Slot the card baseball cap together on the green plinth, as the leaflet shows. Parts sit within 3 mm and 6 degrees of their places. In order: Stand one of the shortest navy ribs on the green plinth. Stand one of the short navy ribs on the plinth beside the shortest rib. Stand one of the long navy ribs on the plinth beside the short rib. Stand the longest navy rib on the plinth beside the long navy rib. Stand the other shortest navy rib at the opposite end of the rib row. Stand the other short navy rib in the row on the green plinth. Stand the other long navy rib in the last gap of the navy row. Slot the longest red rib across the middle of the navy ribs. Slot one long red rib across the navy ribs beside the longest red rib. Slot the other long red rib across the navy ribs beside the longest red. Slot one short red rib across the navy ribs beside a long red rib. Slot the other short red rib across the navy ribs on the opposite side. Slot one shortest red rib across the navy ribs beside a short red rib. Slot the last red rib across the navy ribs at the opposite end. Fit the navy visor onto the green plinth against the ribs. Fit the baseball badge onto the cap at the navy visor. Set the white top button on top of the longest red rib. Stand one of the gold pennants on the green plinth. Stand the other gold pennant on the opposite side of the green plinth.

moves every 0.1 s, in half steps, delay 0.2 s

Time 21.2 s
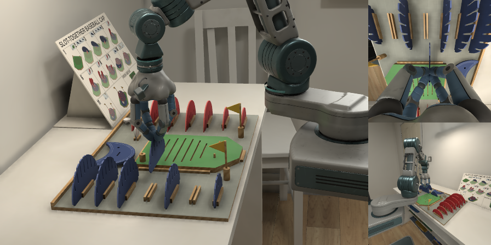C522 R475637589501600502446498584004t500489657i512500657m500512657r488500657e537540609

R510502571
R507502560
R504504542502500498500
R502510522
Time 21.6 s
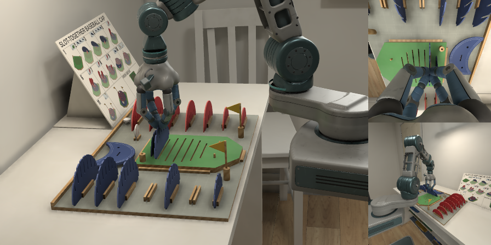C522 R477637607501600504446497584004t500489657i512500657m500512657r488500657e540539615

R501510508502500500500
hold
hold
hold
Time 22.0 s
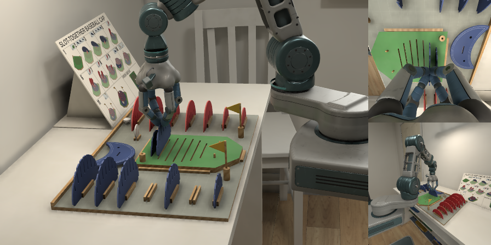C522 R477639612501600505446496584004t500489657i512500657m500512657r488500657e540540615

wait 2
Rm501483490
Rm501483490
Rm501483490
Rm501483490
Rm501483490
R500504500m502483490
R500508500m502483490
R500508500m502483490
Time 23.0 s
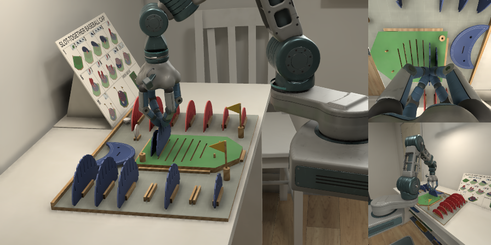C522 R477639612501600505446496584004t500489657i512500657m500512657r488500657e539540615

R500506500m502483490
R500504500m502483490
R500504498500498500500m502483490
R500504496500498502500m502483490
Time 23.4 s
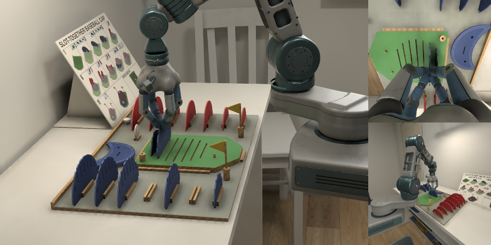C522 R477640612501600505446496584004t500489657i512500657m500512657r488500657e539540615

R500504496498498502500m502483490
R500504500496500502500m502483490
R500504504494500501500m502483490
R501502506494500501500m502483490
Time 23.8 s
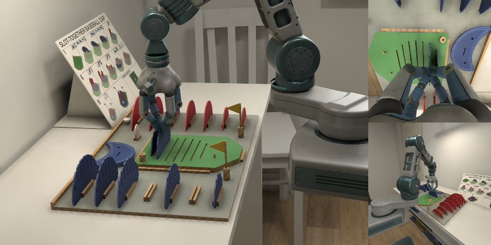C522 R477641611500600505445496583004t500489657i512500657m500512657r488500657e539540615

R501502506494500502500m502483490
R502502504494500502500m502483490
R502502502m502483490
Rm502483490
